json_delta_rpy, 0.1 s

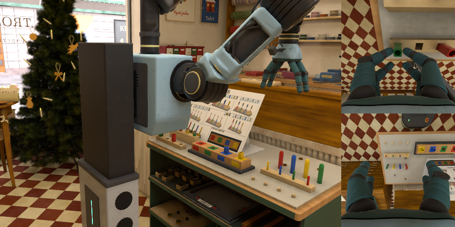R 390 -270 356, 0 0 -100, 0 100 0, 112, tips 19 -66 131, 19 66 131, -19 66 131, -19 -66 131. L 340 360 62, 0 0 -100, 0 -100 0, 19, tips 19 17 131, 19 -18 131, -19 -18 131, -19 18 131. Base. Camera -483 -801 481, 60 77 -23, 79 -61 1

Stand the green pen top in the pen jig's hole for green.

{"left": {"grip": 0.12}}
